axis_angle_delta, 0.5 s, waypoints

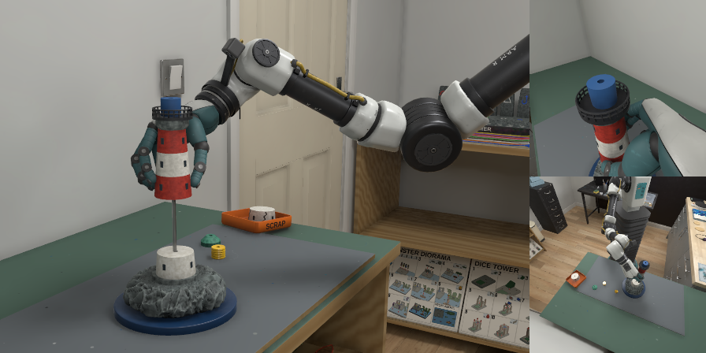R 627 -303 1055, 15 65 -75, 98 -19 3, 44, tips 15 15 124, 23 73 125, 6 74 125, -11 43 55, -22 42 51. Base. Camera 764 613 1268, -28 -93 -22, -96 29 1

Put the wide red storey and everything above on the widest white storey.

position: -0.1 0.1 -0.8; rotation: 0.56 0.75 0.36 0.1; gripper: 2.9; thumb: 0.1 1.3 -0.2; index: -0.1 -0.6 -0.1; middle: 0.0 -0.7 -0.1; ring: 0.1 -0.1 0.0; little: 0.0 0.0 0.0
base: 0.0 0.0 0.0
